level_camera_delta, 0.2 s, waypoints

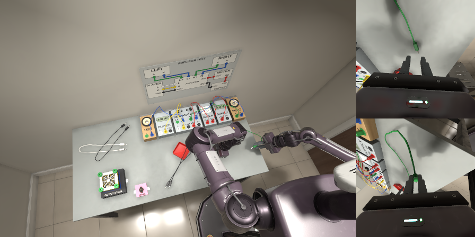R 476 1147 400, -54 83 13, 52 45 -73, 11. L 224 1197 368, -30 95 -5, 15 0 -99, 27. Base. Camera 2067, 0 89 45, 100 0 0

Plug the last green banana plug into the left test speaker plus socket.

R500500500500500500489 L501504500500493500500 B500500500
